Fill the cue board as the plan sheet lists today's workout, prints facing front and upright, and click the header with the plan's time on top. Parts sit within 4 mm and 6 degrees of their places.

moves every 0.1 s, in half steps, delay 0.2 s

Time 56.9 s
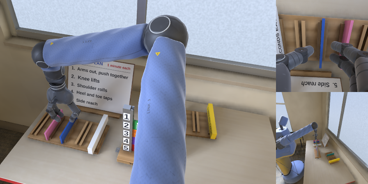C541 R422696430500600500403500523035t500470676i515528678m485528678e517572389

R502550516t500505500i500495500m500495500e493536514
R502540508i500495500m500495500e494532513
R499520504t500505500i500495500m500495500e497518508
Rt500505500i500495500m500495500
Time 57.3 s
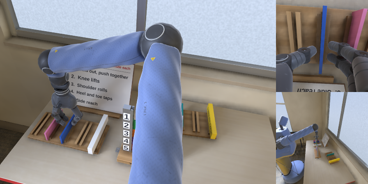C541 R423707435500600500403500523022t500477676i515522678m485522678e515579393

Ri500495500m500495500
Rt500505500i500495500m500494500
Rt500504500i500495500m500494500
Rt500504500i500495500m500494500
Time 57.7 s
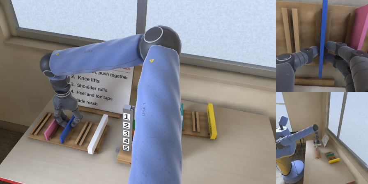C541 R423710435500600500403500523010t500483676i515516678m485516678e515581393

Rt500499500i500494500m500499500
Rt500504498i500497498m500496498
Rt500512495i500492496m500491496
Rt500520491i500488494m500486494
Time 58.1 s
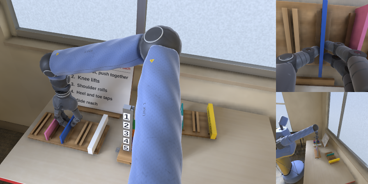C541 R423710435500600500403500523005t500484677i515512679m485512679e515581393

Rt500520491i500487494m500486494
Ri500486494m500485493
R498494499
R498480499
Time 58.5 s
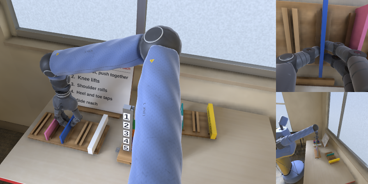C541 R423710435500600500403500523002t500487676i515511678m485511678e515581393

R499460497
R502432497500498500500
R509408494500494500500e514446476
R524400489500486500500e522434467
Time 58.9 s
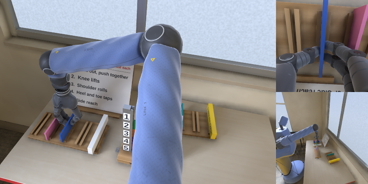C541 R423706435500600500403500523002t500487676i515511678m485511678e516579392

R536400485498478499500e534432463
R546406480498470499500e544434459
R554414476498466499500e549438455
R558422474498464499500e552444453
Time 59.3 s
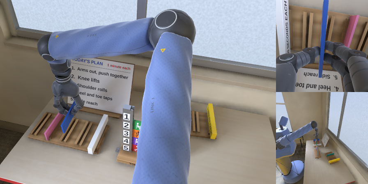C541 R428686433500600501401500513002t500487676i515511678m485511678e521564385

R560422475498464499500e551444452
R560422475498462499500e549444448
R558424474498462499500e547448447
R558424474498462499500e546450444
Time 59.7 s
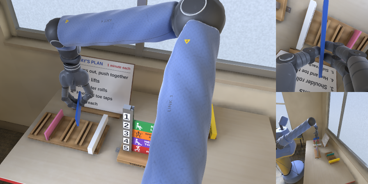C541 R441668428500600501401500486002t500487676i515511678m485511678e533551374

R560424475498464499500e543452442
R560428475498464499500e541456441
R563432474498464499500e541460441
R565440471498464499500e544464440
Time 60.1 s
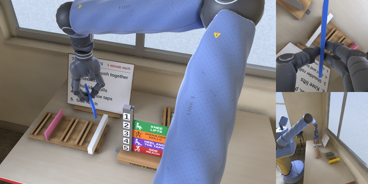C541 R456650422499600501410500456002t500487676i515511678m485511678e547536358

R567448470498464499500e546470441
R570458470499464497500e547476443
R573468469499464497500e549482444
R576478468498462499500e553486444
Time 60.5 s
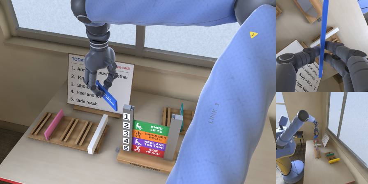C541 R471638416499600500426500433002t500487676i515511678m485511678e558529344

R578486465498464499500e555492445
R584496464498464499500e558498445
R585502462498464499500e561504444
R582506463498464499500e558508448
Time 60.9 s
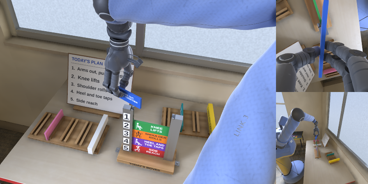C541 R487634410500600500445500417002t500487676i515511678m485511678e567527334

R577508467501468498500e553510449
R560506475501474498500e541508460
R539502480499482497500
R518500490
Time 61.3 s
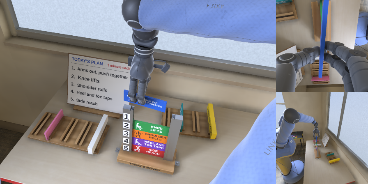C541 R506636403499600500469500405002t500487676i515511678m485511678e581529321

R502498497498498499500
hold
hold
R497500498500500493500
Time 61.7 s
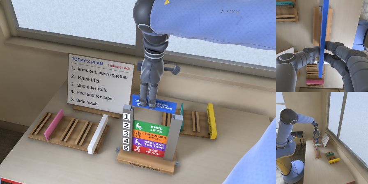C541 R512637400500600500477500403002t500487676i515511678m485511678e584529318

R495504497499498487500
R491510499497498486500
R493514500498500489500
R496518499499500494500
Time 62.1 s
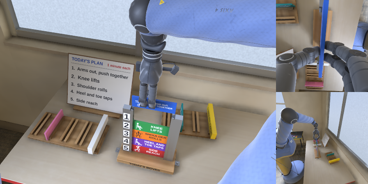C541 R512638400504600499477500403002t500487676i515511678m485511678e580527320

R498518499499500497500
R497512498
R494506498500500500500
R494506498501500503500
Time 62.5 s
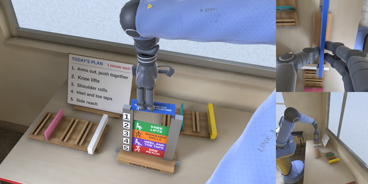C541 R511642401509600498477500403002t500487676i515511678m485511678e576527324

R497508498501500506500
R499510497503500507500e526516493
R501514498503500507500e529518493
R501518498502500508500e534526496
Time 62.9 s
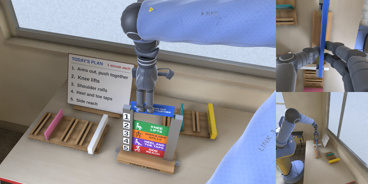C541 R511644400507600498478500403002t500487676i515511678m485511678e580529324

R501524498502500508500e536530500
R501530498501500506500e529528507
R498534499501500503500e519524510
R496530499502500501500e514520512
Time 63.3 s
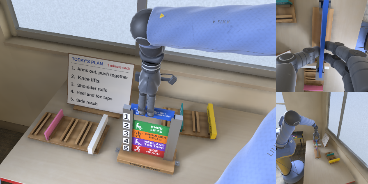C541 R511648400502600500478500403002t500487676i515511678m485511678e584533324

R498524499502500501500e512518510
R498518499e509514508
R498514499
R497506498
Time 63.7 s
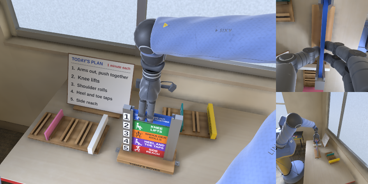C541 R512656401500600500478500403002t500487676i515511678m485511678e587537326

hold
hold
hold
R498500499t500509496i500492497m500493497
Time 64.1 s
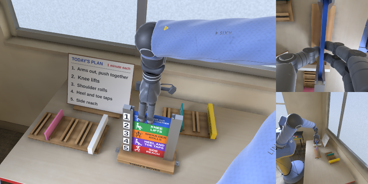C541 R512657401500600500478500403002t500487676i515511678m485511678e587538327

R498494499t500499500i500499500m500499500
R497482498t500498500i500501500m500501500
R498464499t500498500i500503500m500503500
R509442504500506500500t500497500i500504500m500504500
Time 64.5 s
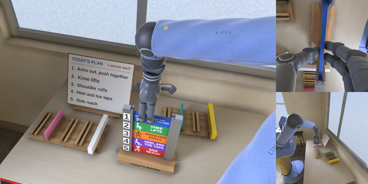C541 R512657401500600500478500403004t500486676i515512678m485512678e587538326

R527432510500512500500t500493500i500509500m500509500e499478468
R551442524500522500500t500484500i500518499m500518499
R572460536501530498500t500481500i500520499m500520499
R586482540499536497500i500515500m500515500
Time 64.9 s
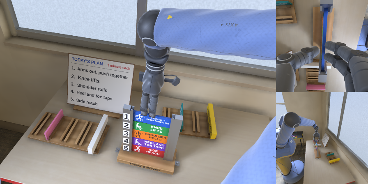C541 R515647402500600500473500404013t500481676i515517678m485517678e587534321

R586498540498538499500i500507500
R581510537501536498500e521522502
R580520536501536498500e520524506
R573530534501538498500e521530512
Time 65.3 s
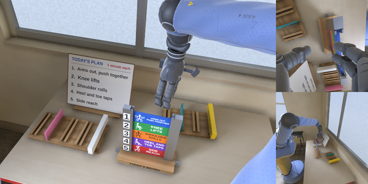C541 R535642412499600500447499415050t500463677i515536678m485536678e593537318

R573540534501538498500
R570546532502536497500
R568550531499536497500
R566554531501536498500
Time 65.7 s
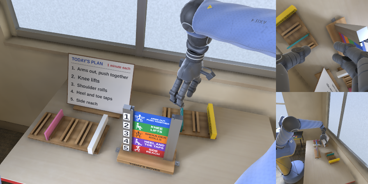C541 R552650420499600500425499433051t500463677i515536678m485536678e598545321

R564560530501536498500
R563564527501536498500e521544523
R562566529502538497500
R562564529502538497500
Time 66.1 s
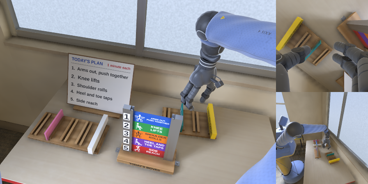C541 R567663427499600499410499456051t500463677i515536678m485536678e603554325

R562564529501536498500
R564564530501536498500
R562564529501536498500e528574523
R561562528503534499500e526574522
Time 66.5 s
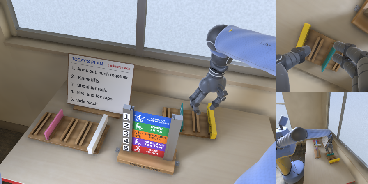C541 R580676433500600499402499480051t500463677i515536678m485536678e606562329

R558560524503534499500e517560521
R542542520502526497500e507540519
R526526512501516498500
R510510507501508498500
